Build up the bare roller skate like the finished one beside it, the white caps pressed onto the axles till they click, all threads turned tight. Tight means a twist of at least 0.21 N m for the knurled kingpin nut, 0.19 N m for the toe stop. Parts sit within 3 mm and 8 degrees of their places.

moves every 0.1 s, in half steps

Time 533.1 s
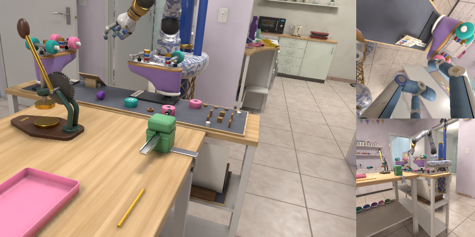C523 R429553582438573529429432521053t500528602i533519647m467519647e495467628

R481500506
R495500502
hold
hold
B501502500
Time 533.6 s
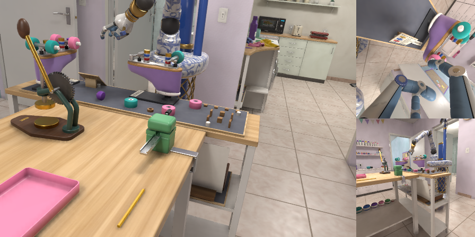C523 R427553582436571530431430517053t500528602i533519647m467519647e495468627

B504508501
B509518502
B515529503
B520538504
B523545506
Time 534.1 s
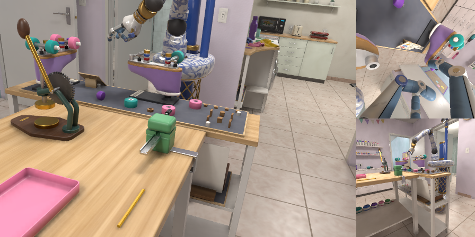C523 R439553570436571529431430517053t500528602i533519647m467519647e505468618

B526551506
B528555506
B529556506
B528555507
B527552507
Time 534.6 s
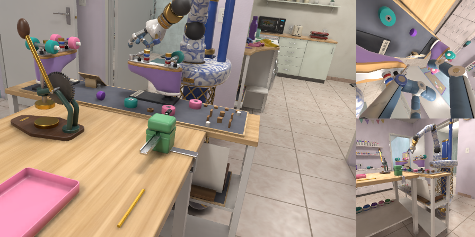C523 R466553544435571527430430515053t500528602i533519647m467519647e531468594

B524548506
B521541504
B517532503
B512522503
B506512502
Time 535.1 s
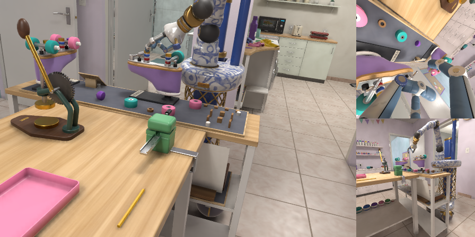C523 R483553528434571526430430514053t500528602i533519647m467519647e548468577

hold
hold
hold
hold
hold
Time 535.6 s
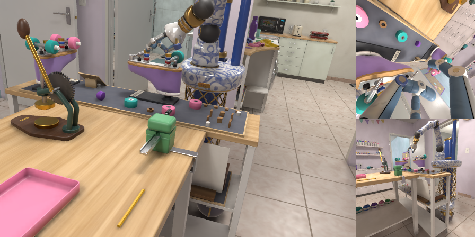C523 R483553528434571526430430514053t500528602i533519647m467519647e549468577

hold
R484518504
R464538509501502503500
R447556515500502504500
R436570518500502504500
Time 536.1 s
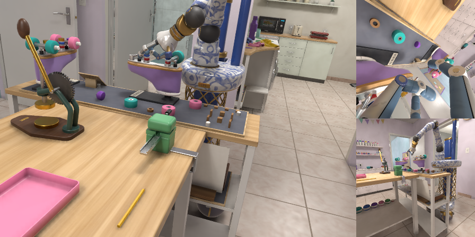C523 R474563531433569528432428515053t500528602i533519647m467519647e547471572

R425580521500502504500
R417586523500502504500
R416590525499502502500
R417590523499502497500
R420584522
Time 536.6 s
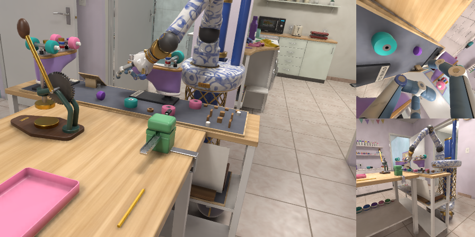C523 R451587537434568530433428516053t500528602i533519647m467519647e538485557

R426576524500500496500
R440564520
R453552517498498496500
R467534513
R479522508
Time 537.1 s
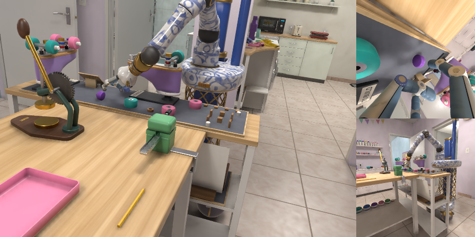C523 R438602542436570530431430516053t500528602i533519647m467519647e526497551

R490512506
R494506503500500500500
hold
hold
hold
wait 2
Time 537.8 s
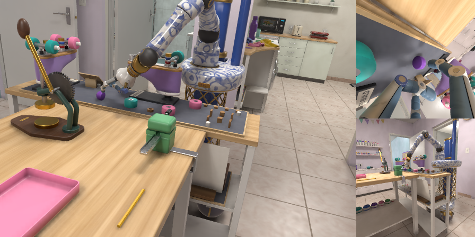C523 R437603543436570530431430516053t500528602i533519647m467519647e525499550

R487516506
R473534514
R468538516
R472534516e475528495
R479524513e481522496
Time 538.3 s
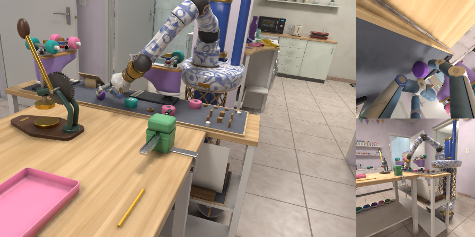C523 R430611546436570530431430516053t500528602i533519647m467519647e520506548

R484516507e490514497
R491510504e494508499
Re497502501
R500502500
R500500500
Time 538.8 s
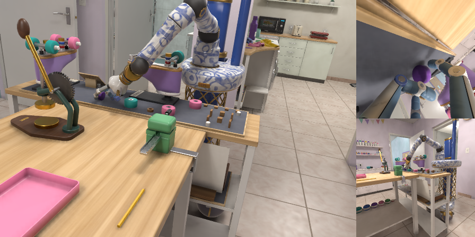C523 R428614547436571530431430516053t500528602i533519647m467519647e518508548

hold
hold
hold
Ri494497500m506496500
hold
Ri494497500m506496500
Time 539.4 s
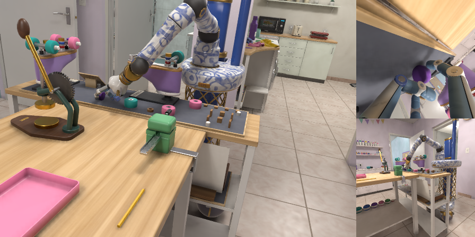C523 R428614547436570530431430516046t500528602i528517647m472516647e518508548

Ri494496500m507496500
Ri494496500m506497500
Rm507497500
Ri494497500m508497499
Ri493497500m510497498
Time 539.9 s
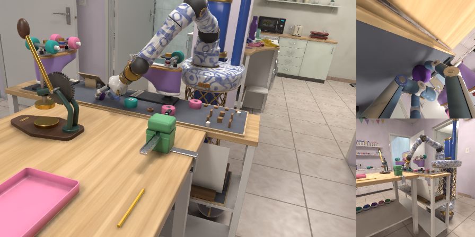C523 R428613547436570530431430516043t500528602i527515648m474514648e518508548

Ri491497499m512496496
Ri489496497m512497496
Ri488496496m512497496
hold
R500500500
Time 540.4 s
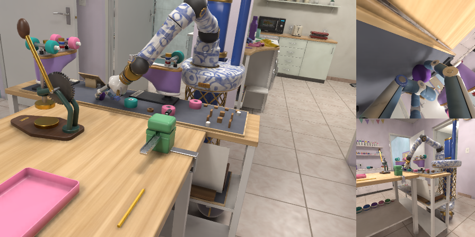C523 R428613547436570530431430516042t500528602i526514648m475514648e518508548

R500486500
R501468503502502501500
R503446511507512500500
R506430517513524494500
R509422528519536483500
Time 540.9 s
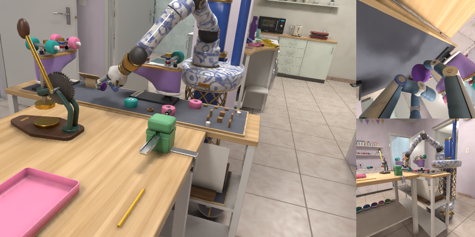C523 R429600550442570543431430520041t500528602i527513648m475513648e517501552

R512420539522544471500
R512426542518546462500
R512432542510544455500
R512438542500540449500
R510442543490534446500
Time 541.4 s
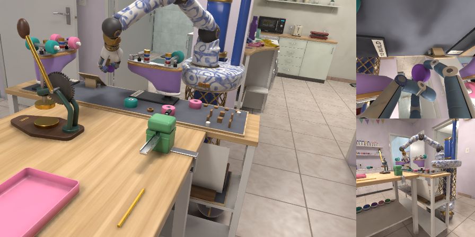C523 R434581562493578562420458544041t500528602i527512648m475513648e500497563

R508444542481528445500
R509446540472524444500
R511448541466520448500
R511450541458516452500
R513452540451512457500
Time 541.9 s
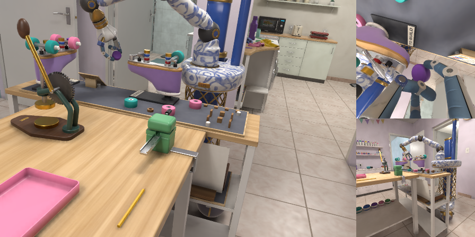C523 R439567572542584533423514562041t500528602i527512648m475513648e485495582

R515454541449508461500
R519456539446504466500
R522460534443502471500
R528464531445502475500
R531472525449500480500
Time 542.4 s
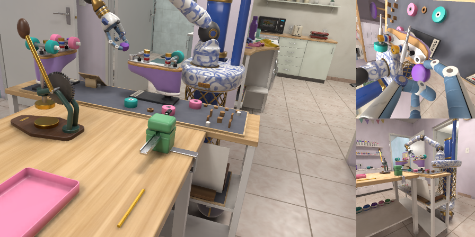C523 R446556580565575490435562543041t500528602i527513648m475513648e481487603

R533478519456500484500e503478558
R530484515465500489500
R523490511475500492500
R515494506484500495500
R510496503492500498500
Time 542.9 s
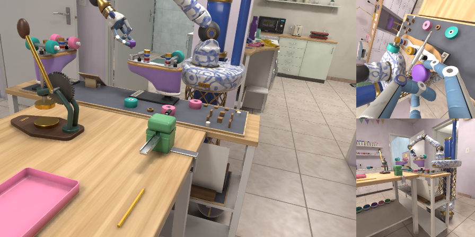C523 R453553582571565472440576525041t500528602i527513648m475513648e482482613

R505498503497500498500
hold
R500500500
hold
hold
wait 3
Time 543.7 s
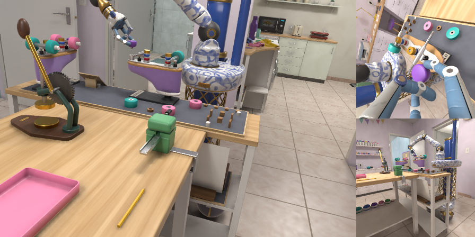C523 R453553582571564472441577524041t500528602i527513648m475513648e482482614

R501500498
R501504494
R502506492
R502506492
R502506492
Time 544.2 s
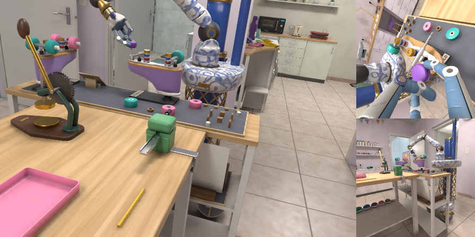C523 R454554581571564472440577524041t500528602i527513648m475513648e482482613

R502506492
R501506494
R501506494
R501506491501500503500
R501506491
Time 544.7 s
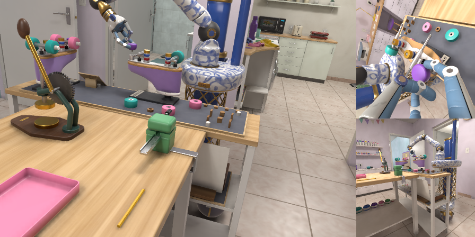C523 R454556579571565472440576524041t500528602i527513648m475513648e482482612

R502506492
R502506492
R501508494
R502510497
R500508500
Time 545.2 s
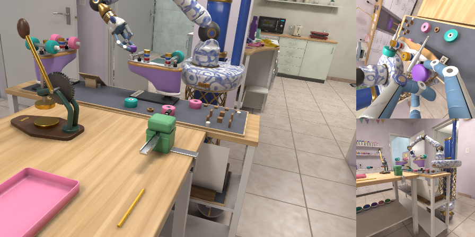C523 R454558577571565472440576524041t500528602i527513648m475513648e482483611

R500508500
R500508500
R500506500
R500504500
R500504500
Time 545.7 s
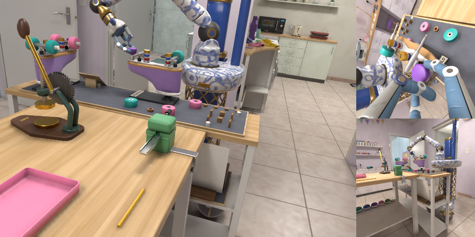C523 R454560577571565472440576524041t500528602i527513648m475513648e481484611

hold
R500502500
hold
hold
R500500500500502500500
R500500500500514500500
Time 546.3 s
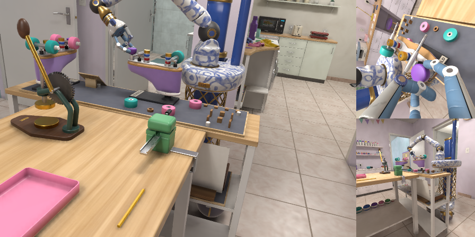C523 R454560577570565472440576525040t500528602i527512648m475512647e481484611

R502500501500526500500
R501500503500532500500
R501500503500534500500
R502500501500532500500
R500500500500532500500m511499497
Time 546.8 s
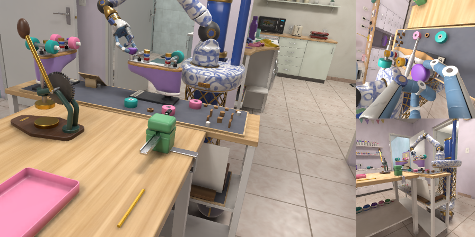C523 R454560577560565453449576541040t500528602i527511648m475512647e486478615

R499500502500532500500m510499497
R502500501500532500500
R502500501500532500500
R501500503499532502500
R500500500499534502500
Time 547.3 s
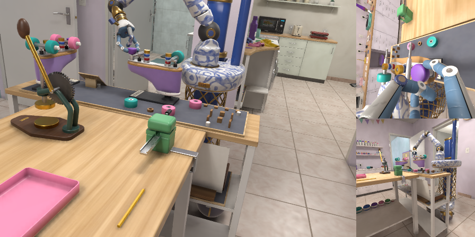C523 R454561577542565437464576554040t500528602i526511648m475511647e493472619

R500498500500534500500
R502498501500532500500
R501500503500532500500
R501500503500532500500
R500498500500530500500
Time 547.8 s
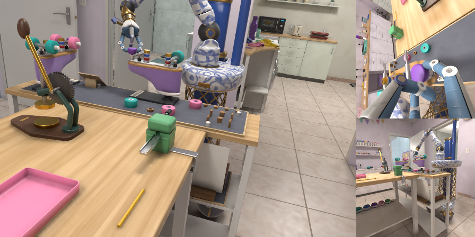C523 R454561576521565427483576563040t500528602i526511648m474512647e502466621

R500498500500518500500
hold
R499500502
hold
Ri507504500m493504500
hold
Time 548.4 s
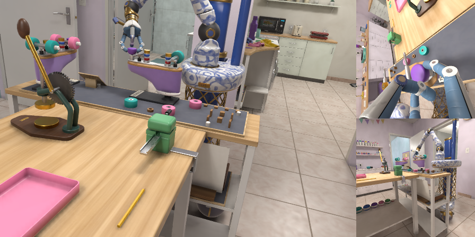C523 R454560576515565425488576564041t500528602i526512648m473512647e504464621

hold
Ri506504500m494505500
Ri502503499m498503499
Rm500502499
Ri499502499
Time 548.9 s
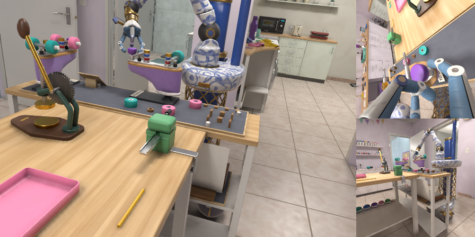C523 R454560576515565425488576564053t500528602i533518647m467518646e504464621

Rm501501500
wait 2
R498492508
R497484517
R497474526
R494466529
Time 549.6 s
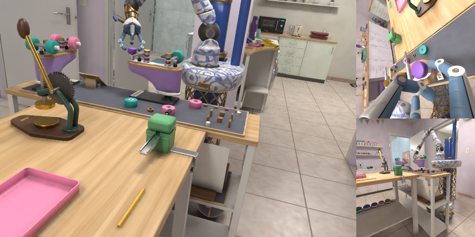C523 R453557580515565425488576564053t500528602i532518647m467519647e506464622

R496464523
R496466514
R497480505
R500494500
hold
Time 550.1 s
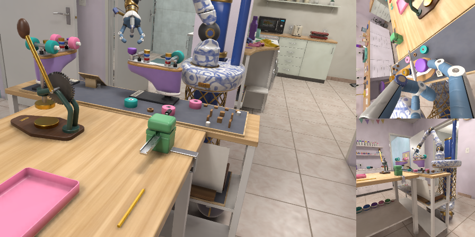C523 R453550583515565425488576564053t500528602i532518647m467519647e509462623

R500500500
Rt500500501
Rt500491516i506504502m495503502
Rt500460542i518511504m482510504
Rt500419547i531518502m470518502
Rt500402528i532519498m467519498
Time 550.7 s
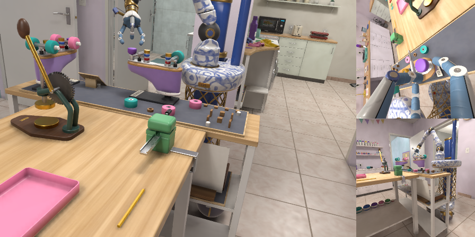C523 R453550583515565425488576564061t500494642i548528651m452527651e509462623

Rt500428506i523513496
Rt500460494
hold
hold
hold
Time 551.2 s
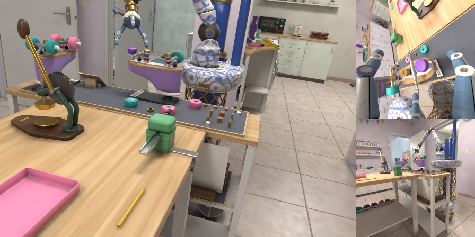C523 R453551583515565425488576564142t500419647i570541647m430541647e509462623

hold
R501500498502490508500t500505500i498499500m502499500
R499500497503480518500t500511500i493496500m507496500
R498500496501470526500t500512500i490494500m510494500
R500500496501460533500t500510499i491495499m509495499
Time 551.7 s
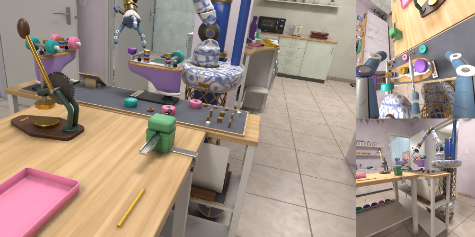C523 R452551583517568428469573562131t500428647i564537647m436537647e508462622

R501500494501454538500t500507499i491495499m509495499
R500500496502450540500t500505500i491495500m509495500
R500500496500448539500t500505500i490494500m510494500
R499500495500446539500t500505500i489494500m511494500
R499502495501446538500t500507500i490494500m510494500
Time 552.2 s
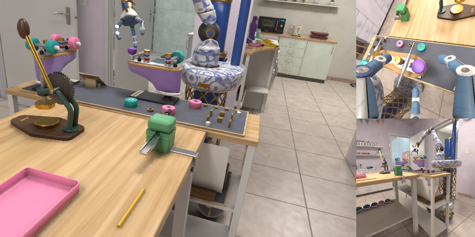C523 R453551582522576439421551534102t500437646i550529647m450529647e508462621

R501500494499446537500t500508500i490494500m510494500e501500503
R500500496498446536500t500508500i490494500m510494500
R501500498498446536500t500508500i490494500m510494500
R500500496499444534500t500508500i490494500m510494500
R501500494498442531500t500509500i491495500m509495500
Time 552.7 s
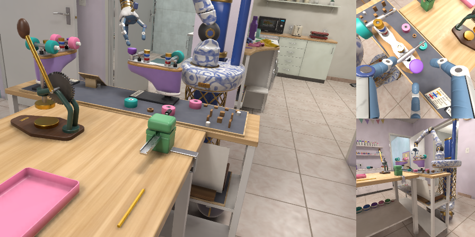C523 R453551581525583450403519484073t500449646i536520647m464520647e509462621

R500502496496442530500t500511500i495497500m505498500
R500500496496442530500t500512500i497498500m503498500
R502500497496442530500t500505500
R502500497497442529500t500503499i492496498m508495498
R502500497497442529500t500502500i499500500m501500500
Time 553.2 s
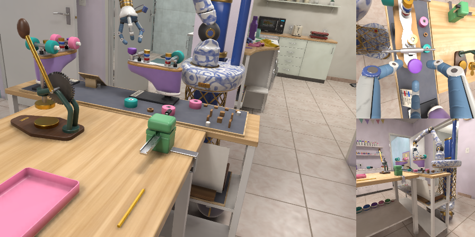C523 R453552581525589462426492434055t500461646i529517647m471517647e509462620

R500500496498440527500t500503500i497498499m503498499
R500502496499440525500t500510498i491495497m509495497
R500502496498438524500t500503500i502501500m498501500
R502500497498438524500i504502501m496502501
R502500497498438524500
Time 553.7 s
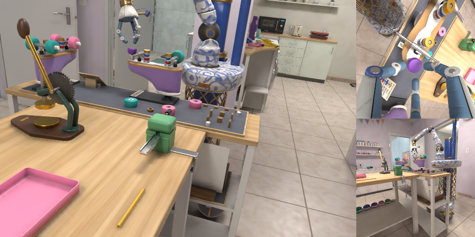C523 R453552580522594473479478405046t500467646i526515646m474515646e510462618

R503500495497438521500
R502500497498438520500
R502502497501438519500
R502502497501438519500
R500502496499438518500
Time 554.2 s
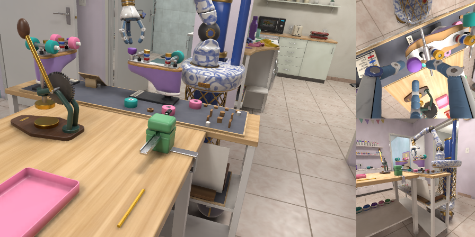C523 R453553579517597484542478412051t500466646i529517646m471517646e512461618

R502502497500436516500
R502500497502436517500
R503500495502436517500e507498504
R503502495503436515500
R502502497502436513500
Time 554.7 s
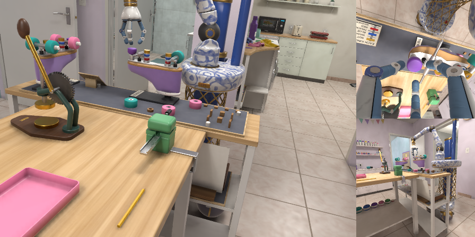C523 R453554578509599493588489454051t500466646i529517646m471517646e514460618

R503502495503440511500
R503502495503444511500
R503502495504452509500
R502502497505462507500
R501502498501474505500
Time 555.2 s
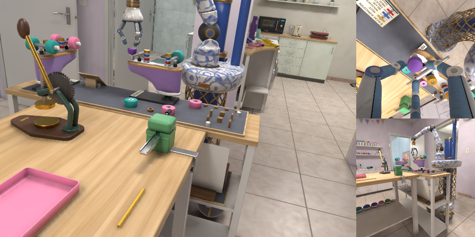C523 R454554577502600499600498502051t500466646i529517646m471517646e516460617

R501500498501484503500
R500500500502490501500
hold
R500500500
hold
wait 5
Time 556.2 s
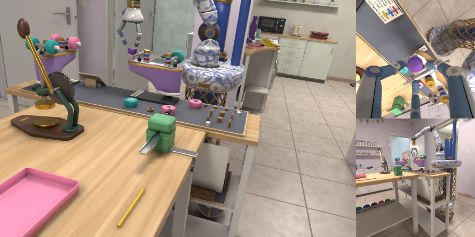C523 R454554577501600500599499511051t500466646i529517646m471517646e516459617

R500512500
R500522500499498502500
R499524502
R501522503500500500500
R500516500
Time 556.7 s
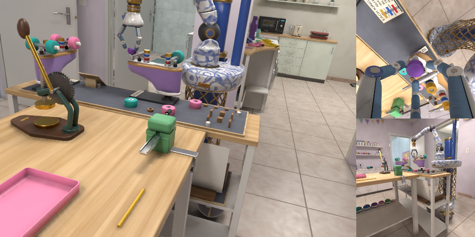C523 R454559577500600500599500511051t500466646i529517646m471517646e514460617

R500508500
hold
R500500500
hold
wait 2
R500500500500506500500t500504500i496498500m504498500
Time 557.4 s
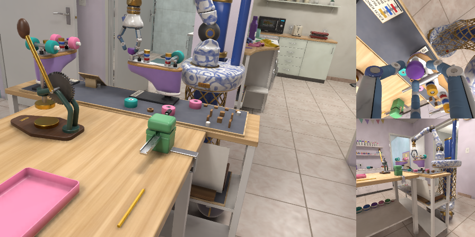C523 R454561577500600500599500511051t500466646i529517646m471517646e514460617

R500500500500518500500
R500500500500556500500t500504500i496498500m504498500
R500500500500594500500t500504500i496498500m504498500
R500500500501608498500t500504500i496498500m504498500
R500500500501612498500t500504500i496498500m504498500
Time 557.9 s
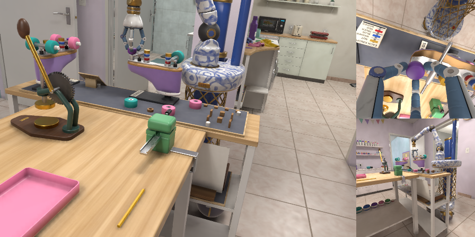C523 R454561577500600500581500441038t500473646i523514646m476514647e515460615

R500500500500614500500t500504500i496498500m504498500
R502500501500614500500t500501500i496498500m500499500
R502500501501612498500t500502499i496498498m504497498
R500500500501612498500t500507497i490495495m510492495
R498500499500614500500t500512495i485492492m517488491
